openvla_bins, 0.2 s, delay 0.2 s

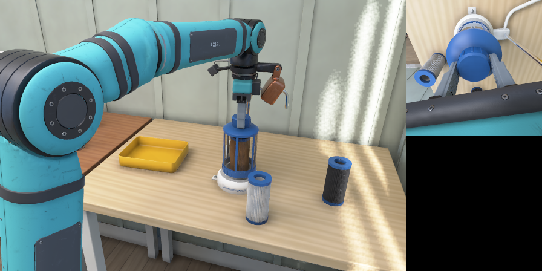R 107 -45 918, 1 90 43, 17 -43 89, 51. Camera 562, -1 -90 -43

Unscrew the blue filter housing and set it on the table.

128 128 128 128 56 94 96
